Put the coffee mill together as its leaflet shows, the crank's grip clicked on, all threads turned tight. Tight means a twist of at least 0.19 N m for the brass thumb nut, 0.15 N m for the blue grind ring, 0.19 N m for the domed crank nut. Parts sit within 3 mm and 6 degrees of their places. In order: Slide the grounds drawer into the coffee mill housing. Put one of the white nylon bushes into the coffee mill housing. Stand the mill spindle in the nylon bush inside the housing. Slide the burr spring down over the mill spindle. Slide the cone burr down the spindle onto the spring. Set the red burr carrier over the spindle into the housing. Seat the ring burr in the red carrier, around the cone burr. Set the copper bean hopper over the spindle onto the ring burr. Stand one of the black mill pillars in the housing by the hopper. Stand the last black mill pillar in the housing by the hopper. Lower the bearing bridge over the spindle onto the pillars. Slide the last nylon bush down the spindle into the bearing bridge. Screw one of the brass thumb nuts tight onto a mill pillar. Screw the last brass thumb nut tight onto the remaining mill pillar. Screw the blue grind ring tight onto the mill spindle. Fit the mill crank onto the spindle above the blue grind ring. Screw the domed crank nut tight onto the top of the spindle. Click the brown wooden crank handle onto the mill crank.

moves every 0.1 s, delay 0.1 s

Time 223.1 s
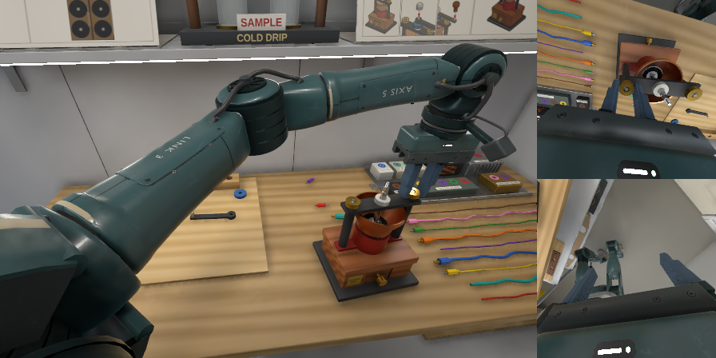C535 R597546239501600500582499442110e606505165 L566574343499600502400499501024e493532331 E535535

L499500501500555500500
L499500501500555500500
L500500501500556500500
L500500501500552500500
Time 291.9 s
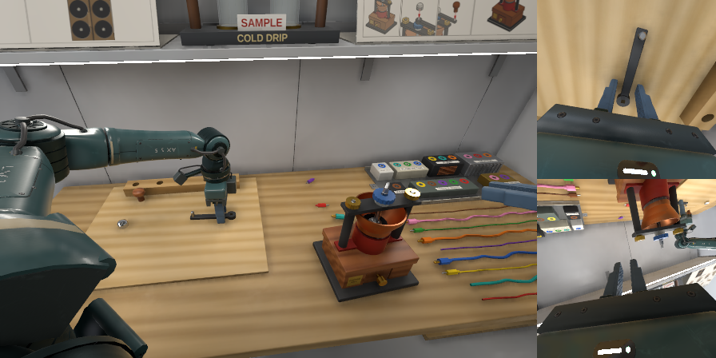C535 R589563329452537580414499449014e624550212 L467620377500600500494500600032e412546330 E535535

hold
hold
hold
hold
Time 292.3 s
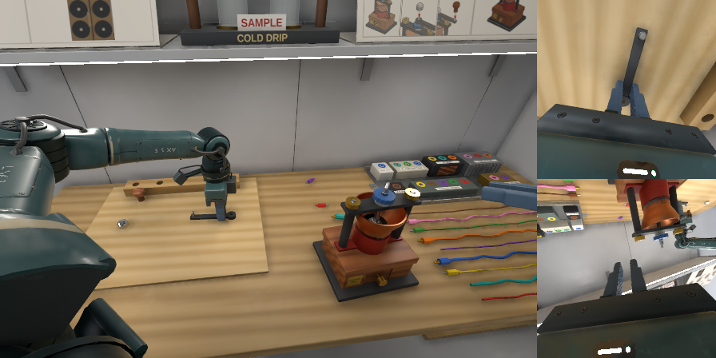C535 R589563329452537580414499449014e624550212 L467620377500600500494500600014e412546330 E535535

L500497500
L500491500
L502483499500502500500
L506476498500507500500
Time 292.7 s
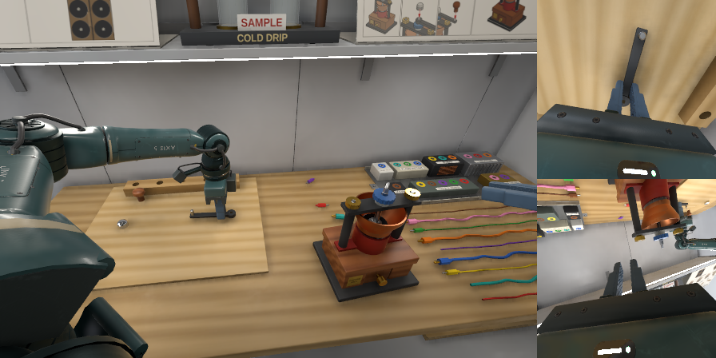C535 R589563329452537580414499449014e624550212 L467618377500600500495500600013e412545330 E535535

L516471495500516500500
L528470489500527500500
L536470486500536500500
L541468484499542500500e521489511
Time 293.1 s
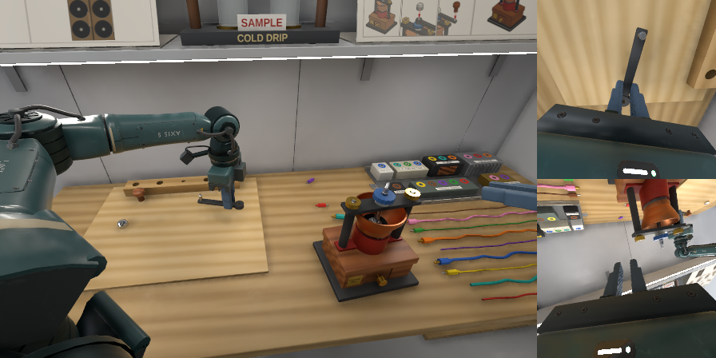C535 R589563329452537580414499449014e624550212 L478604373500600500532500595013e415542332 E535535

L542467484499543500500e526486513
L542467484500543500500
L542467483500544500500
L543467483500544500500
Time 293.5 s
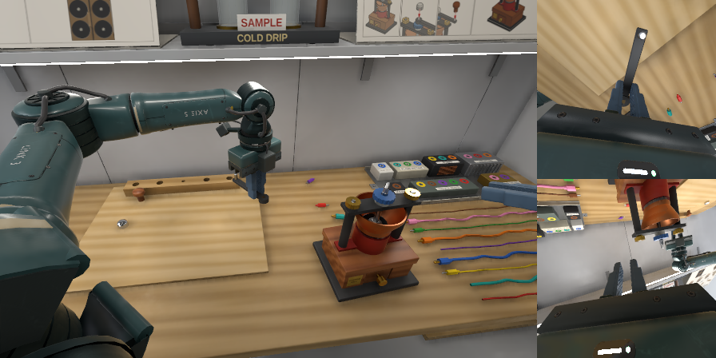C535 R588563329452537580414499449014e624550212 L494592367499600500578501563013e424538336 E535535

L544467483499544500500
L543469484499543500500
L544471483500543499500
L546475482500543499500
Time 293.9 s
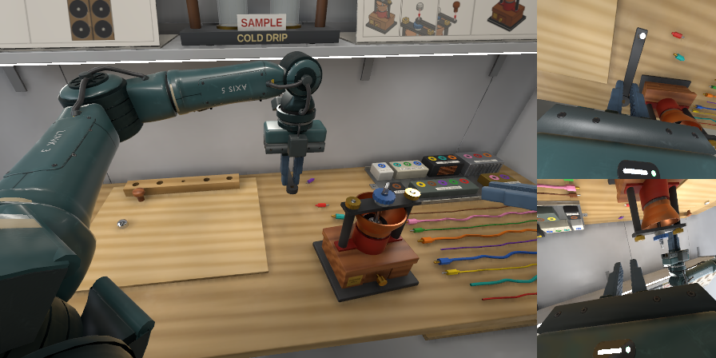C535 R588563329452537580414499449014e624550212 L513578359499600500600501502013e439533340 E535535

L548477481500544499500e543486501
L549478481500544500500
L549478481500544500500
L548478482500543499500
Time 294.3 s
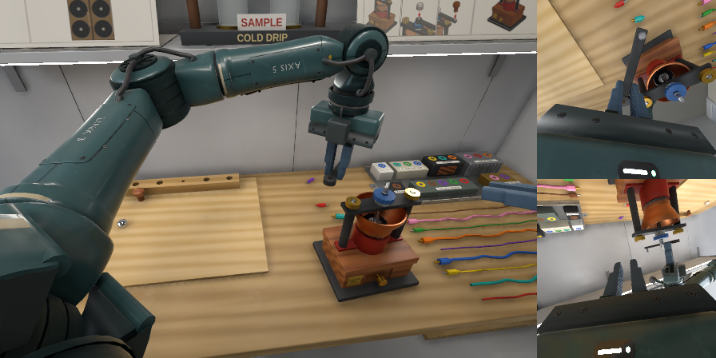C535 R588563329452537580414499449014e624550212 L533568351499600501581501441013e458527341 E535535

L547479482500543499500
L546480482500541499500
L537486486500533499500
L525496490500523499500
